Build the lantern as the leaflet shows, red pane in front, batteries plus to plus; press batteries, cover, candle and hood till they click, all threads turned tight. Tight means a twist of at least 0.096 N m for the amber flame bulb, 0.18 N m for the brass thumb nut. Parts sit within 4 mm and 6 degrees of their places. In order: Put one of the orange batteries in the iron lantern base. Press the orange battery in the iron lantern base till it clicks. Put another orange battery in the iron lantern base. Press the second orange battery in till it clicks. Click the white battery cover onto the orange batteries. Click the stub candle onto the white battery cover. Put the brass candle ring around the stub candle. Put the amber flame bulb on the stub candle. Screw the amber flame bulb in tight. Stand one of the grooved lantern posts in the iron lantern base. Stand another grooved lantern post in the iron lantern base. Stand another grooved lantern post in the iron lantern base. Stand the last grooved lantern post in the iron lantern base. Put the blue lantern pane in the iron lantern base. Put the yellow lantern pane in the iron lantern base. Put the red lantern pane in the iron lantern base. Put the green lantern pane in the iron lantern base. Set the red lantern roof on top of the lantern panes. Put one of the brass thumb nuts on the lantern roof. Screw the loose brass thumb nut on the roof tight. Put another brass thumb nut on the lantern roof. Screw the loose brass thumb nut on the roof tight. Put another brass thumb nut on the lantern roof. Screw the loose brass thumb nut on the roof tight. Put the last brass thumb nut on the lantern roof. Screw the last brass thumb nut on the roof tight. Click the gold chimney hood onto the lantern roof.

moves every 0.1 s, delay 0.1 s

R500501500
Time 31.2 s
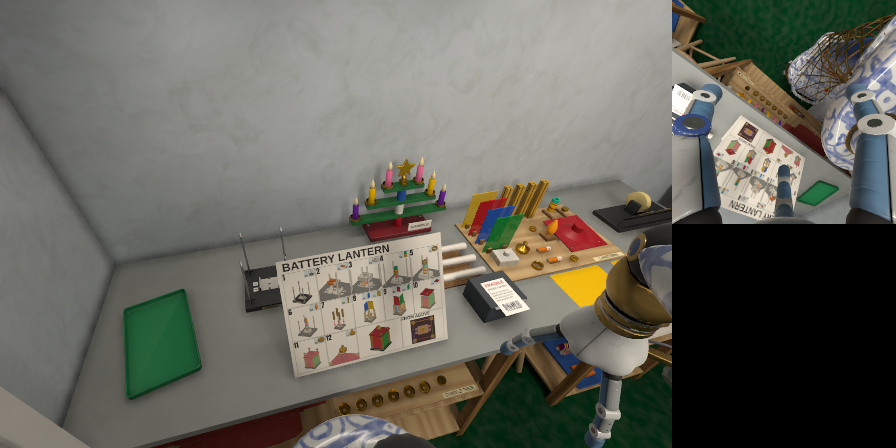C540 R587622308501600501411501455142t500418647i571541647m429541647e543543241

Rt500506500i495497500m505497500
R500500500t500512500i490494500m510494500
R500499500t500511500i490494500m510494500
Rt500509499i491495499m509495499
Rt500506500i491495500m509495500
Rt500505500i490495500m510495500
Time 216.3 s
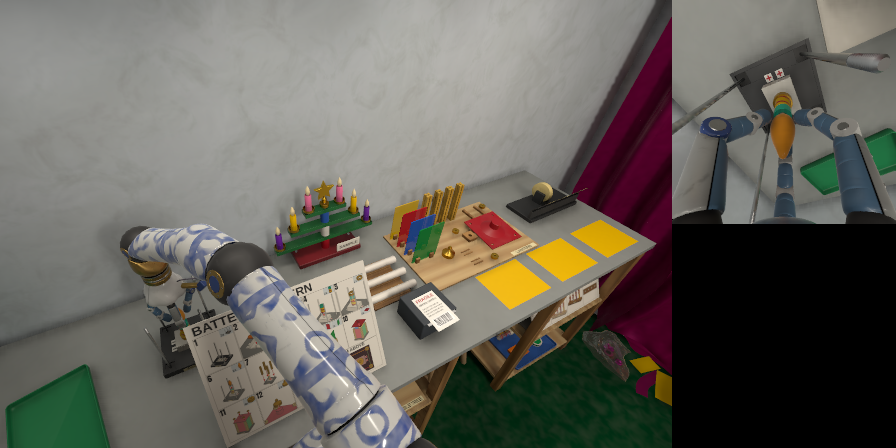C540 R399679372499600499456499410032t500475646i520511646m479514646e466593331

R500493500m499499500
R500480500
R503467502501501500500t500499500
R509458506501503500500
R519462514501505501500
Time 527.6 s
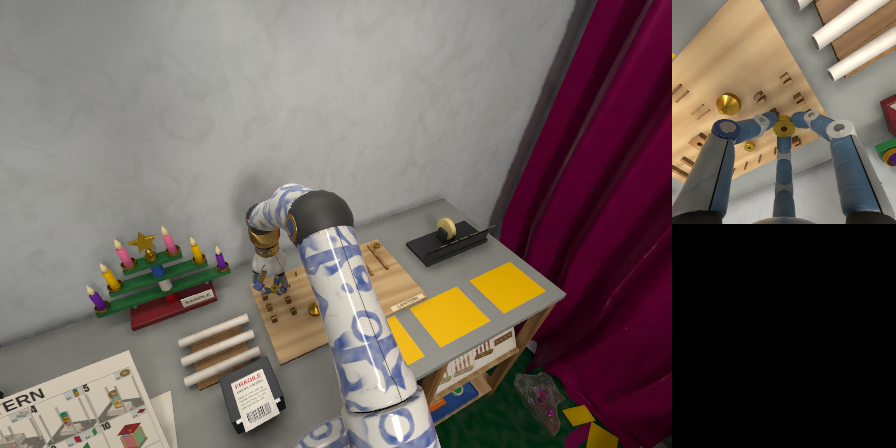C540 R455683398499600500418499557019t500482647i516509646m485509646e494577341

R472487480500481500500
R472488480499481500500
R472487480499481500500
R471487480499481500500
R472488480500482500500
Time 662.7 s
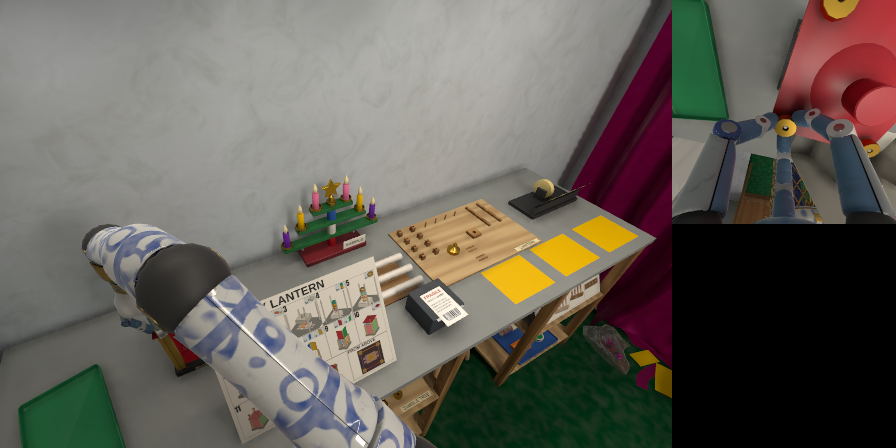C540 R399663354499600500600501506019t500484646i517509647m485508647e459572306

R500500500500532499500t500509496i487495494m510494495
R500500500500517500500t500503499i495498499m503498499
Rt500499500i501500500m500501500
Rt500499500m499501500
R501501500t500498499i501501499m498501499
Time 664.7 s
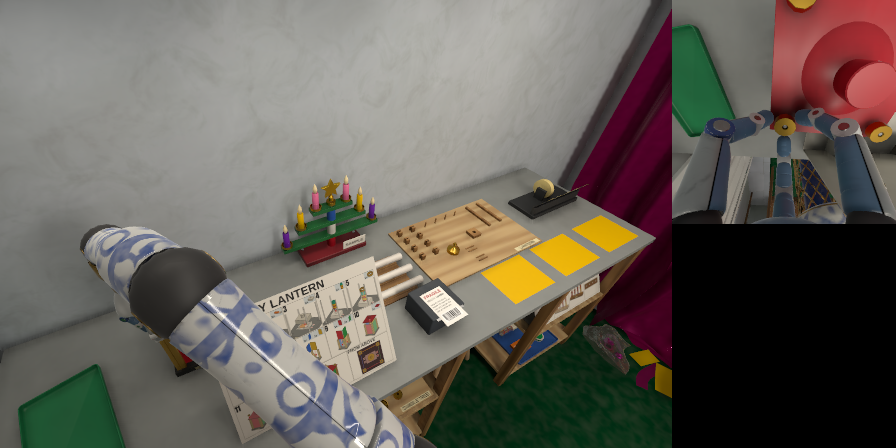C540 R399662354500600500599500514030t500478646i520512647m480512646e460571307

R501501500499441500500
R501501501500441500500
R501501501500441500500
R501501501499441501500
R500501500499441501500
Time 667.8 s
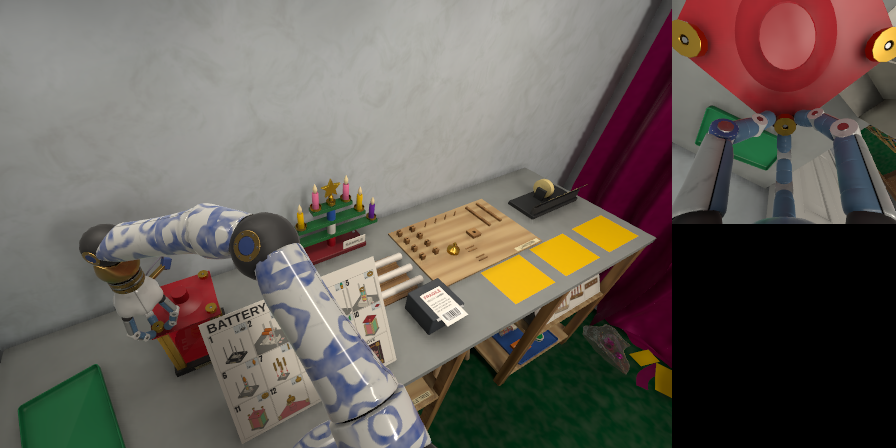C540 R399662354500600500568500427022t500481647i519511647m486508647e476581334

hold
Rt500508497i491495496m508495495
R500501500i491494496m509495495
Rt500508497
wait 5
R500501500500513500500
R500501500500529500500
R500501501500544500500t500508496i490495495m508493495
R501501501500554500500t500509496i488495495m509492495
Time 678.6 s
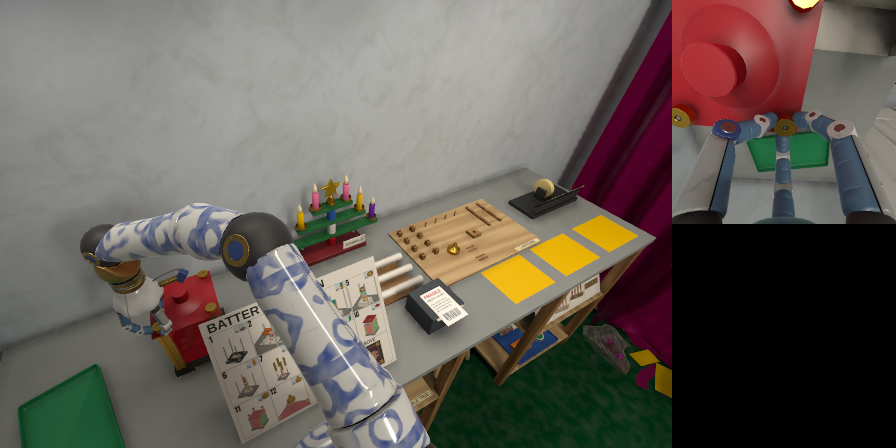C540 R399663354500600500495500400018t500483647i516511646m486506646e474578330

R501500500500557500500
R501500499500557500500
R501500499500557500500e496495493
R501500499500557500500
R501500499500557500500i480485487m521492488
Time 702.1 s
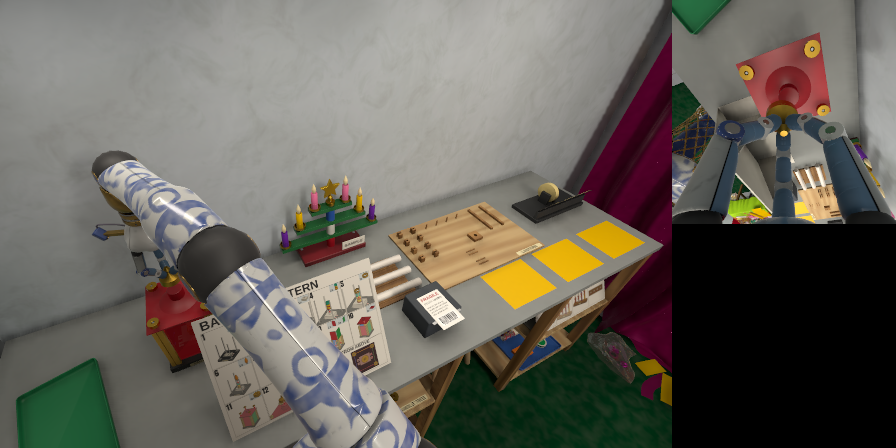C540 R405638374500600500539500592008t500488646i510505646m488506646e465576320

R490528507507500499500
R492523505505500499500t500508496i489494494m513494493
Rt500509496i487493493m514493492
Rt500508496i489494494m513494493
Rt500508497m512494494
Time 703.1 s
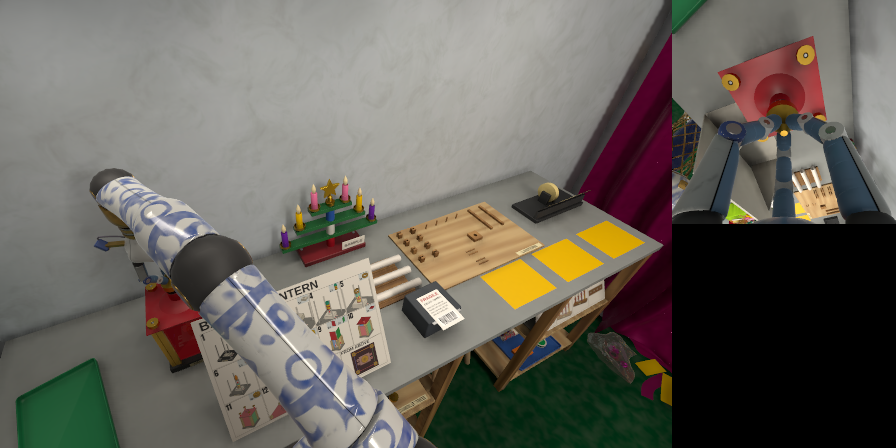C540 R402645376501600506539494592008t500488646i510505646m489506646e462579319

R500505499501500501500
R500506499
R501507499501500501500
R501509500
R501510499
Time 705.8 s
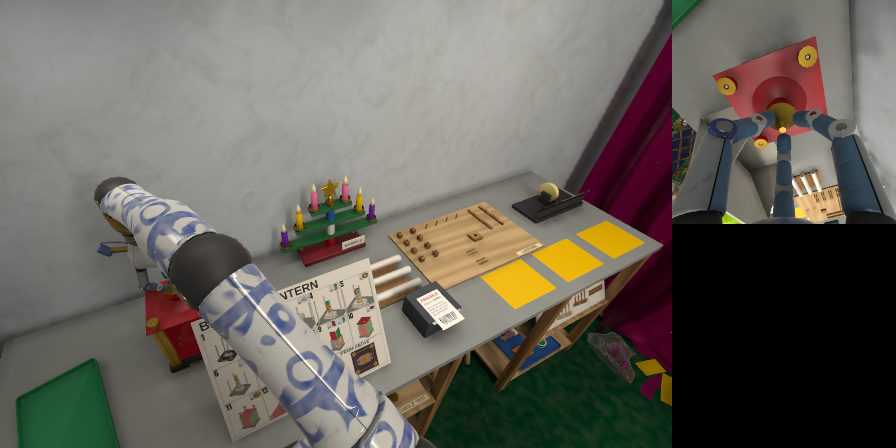C540 R402647376500600508539493592024t500480647i517510646m482510647e463577318

R510468480t500497500i502501500m498501500
R516475468t500491500i507504500m493504500
R519484460t500486500i512507500m488507500
R521488458t500485500i514508500m486508500
R521489458m490506500
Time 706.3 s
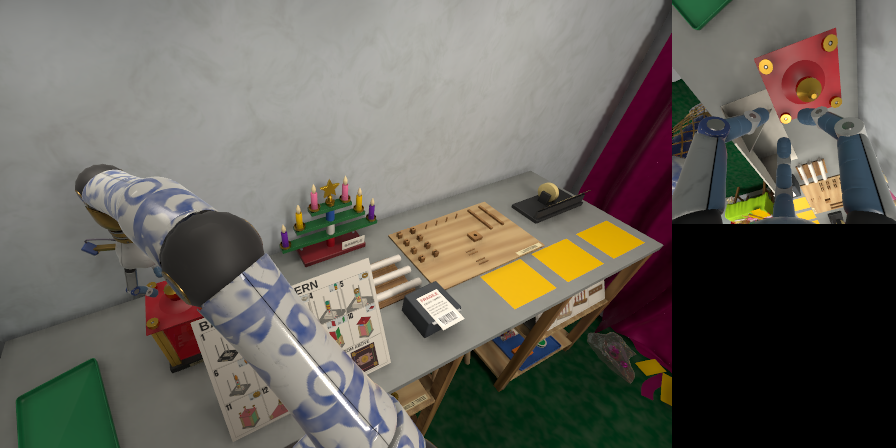C540 R410634359499600508539493592048t500467647i527516646m473516647e473556304

R521489457
R521490459
R516492468
R510495479
R505499490
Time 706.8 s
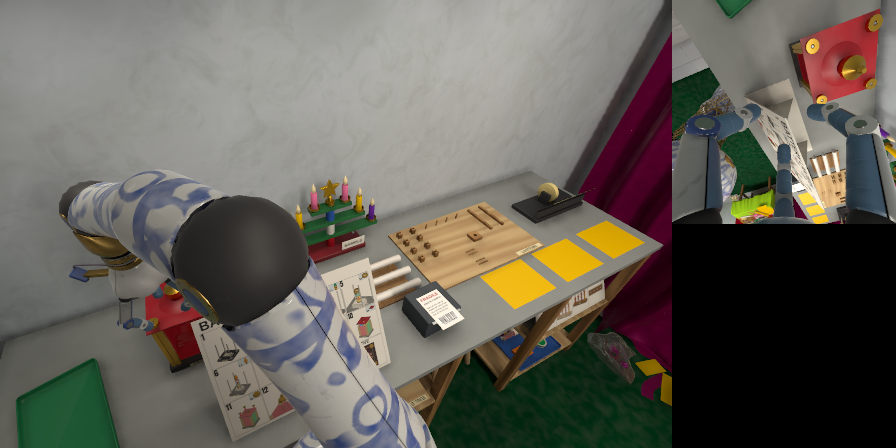C540 R418629342499600508539493592060t500462647i533519646m467519647e483545293

hold
hold
hold
R500501500
hold
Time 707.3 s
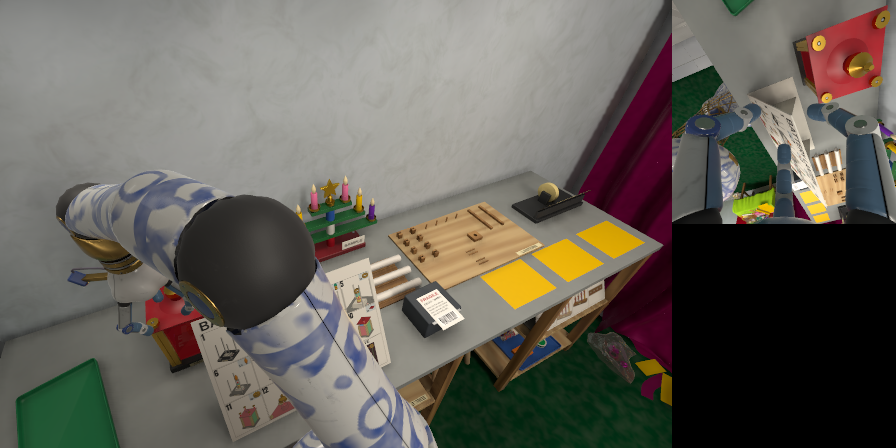C540 R420629340500600508539493592060t500462647i533519646m467519647e485544292

hold
hold
hold
hold
hold
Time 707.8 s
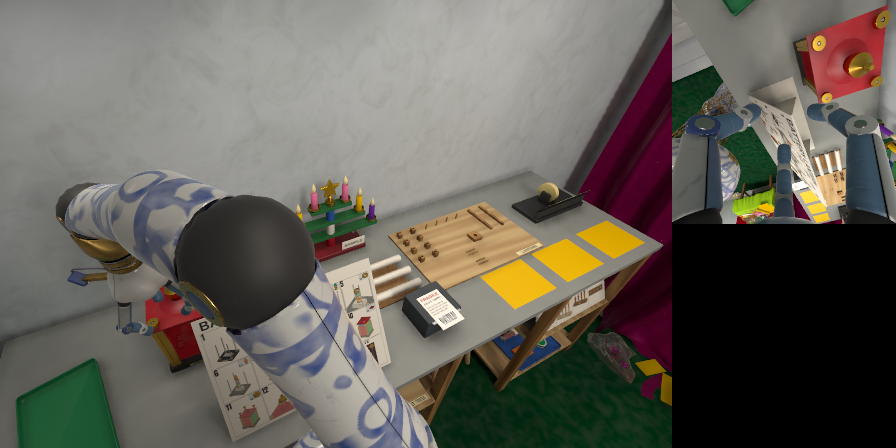C540 R419629340500600508539493592060t500462647i533519646m467519647e485544292

done
